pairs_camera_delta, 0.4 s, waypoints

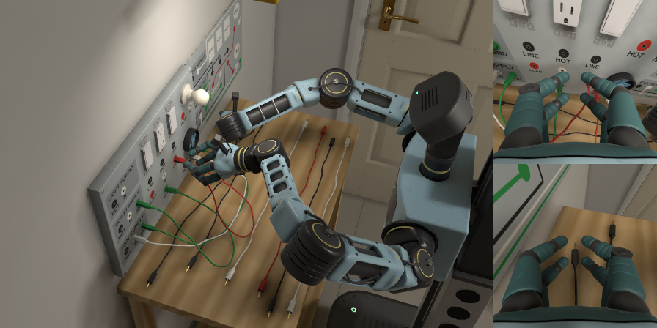R -28 -141 1701, 7 -19 98, 100 6 -6, 19, tips 19 -18 131, 19 18 131, -19 18 131, -19 -18 131. L -127 -1 1349, -85 6 53, 28 -79 54, 16, tips 19 16 131, 19 -15 131, -19 -16 131, -19 16 131. Base. Camera 1169, 0 -70 -71

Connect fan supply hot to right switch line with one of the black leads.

R: position x=+0 y=+0 z=+0 grip=-1 thumb thumb_x=+0 thumb_y=+0 thumb_z=+0 index index_x=+0 index_y=+0 index_z=+0 middle middle_x=+0 middle_y=+0 middle_z=+0 ring ring_x=+0 ring_y=+0 ring_z=+0 | L: position x=+22 y=+64 z=-64 rotation rx=-2.3 ry=-13.0 rz=-15.6 grip=+4 thumb thumb_x=+0 thumb_y=+2 thumb_z=+0 index index_x=+0 index_y=-3 index_z=+0 middle middle_x=+0 middle_y=-2 middle_z=+0 ring ring_x=+0 ring_y=+2 ring_z=+0 | base forward=+0 left=+0 turn_left=+0.0
